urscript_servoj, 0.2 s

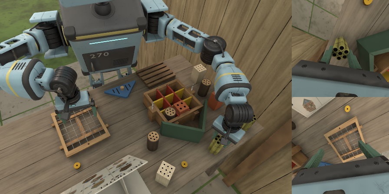R joints 130 45 -95 117 101 -90 72, 437 -182 1000, 0 0 -100, 0 -100 0, 110. L joints 116 36 -100 52 96 -82 -47, 652 370 896, 1 0 -100, -89 -46 -1, 45. Torso joints 413. Base. Camera 916 -66 1651, -60 20 -77, 29 96 2
servoj([2.2648, 0.7791, -1.6598, 2.0366, 1.7617, -1.5673, 1.2496]) # right
rq_move(0) # right
servoj([2.0332, 0.6226, -1.7534, 0.9040, 1.6806, -1.4313, -0.8136]) # left
rq_move(151) # left
set_torso([0.413])
set_base([0.000, 0.000, 0.0000])

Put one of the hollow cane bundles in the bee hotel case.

servoj([2.2629, 0.7798, -1.6610, 2.0380, 1.7604, -1.5658, 1.2501]) # right
servoj([2.0963, 0.6376, -1.7770, 0.9354, 1.7087, -1.4703, -0.8193]) # left
rq_move(169) # left
set_base([0.000, 0.000, -0.0004])
